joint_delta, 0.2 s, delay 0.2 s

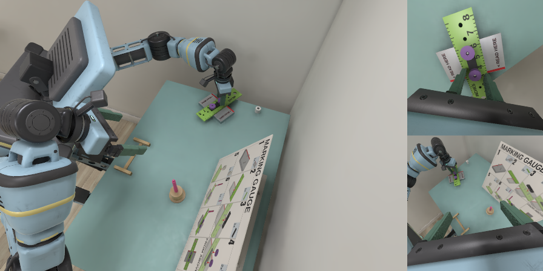R joints 145 39 -47 106 -76 103 34, 433 -144 381, 46 45 -77, 69 -72 0, 110. L joints 126 35 -81 66 -93 100 -130, 645 283 53, 0 0 -100, -32 95 0, 40. Torso joints 308. Base. Camera 647 -447 862, -6 55 -84, 99 11 0

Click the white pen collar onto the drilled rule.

R500499499500500500500500 L531498523490492488612503 B500500500
